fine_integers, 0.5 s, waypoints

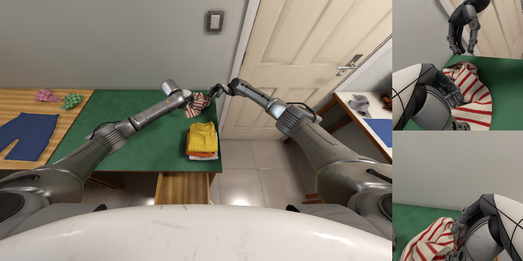R 808 -91 891, -11 73 -67, 99 15 0, 29, tips 15 28 134, 25 73 135, 7 74 135, -11 74 131. L 723 50 882, 1 -1 -100, -84 53 -2, 35, tips 14 -25 134, 25 -77 135, 7 -76 136, -11 -77 131. Base. Head 0 56. Camera 129 0 1497, 55 0 -83, 0 -100 0
80807,-9146,89108,-15763,-18327,-6985,2940,1489,2805,13384,2516,7342,13531,676,7389,13538,-1139,7432,13129,72343,5039,88248,-15121,27472,-220,3531,1437,-2510,13425,2511,-7693,13530,676,-7631,13566,-1138,-7734,13121,0,0,0,25,9785

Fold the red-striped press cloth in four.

80746,-6099,85129,-15623,-18000,-7342,2957,1476,2785,13385,2531,7345,13537,675,7313,13503,-1141,7427,13132,72520,5074,84171,-15253,27396,-257,3517,1416,-2485,13427,2514,-7698,13528,676,-7567,13521,-1141,-7730,13124,4,1,0,27,9784
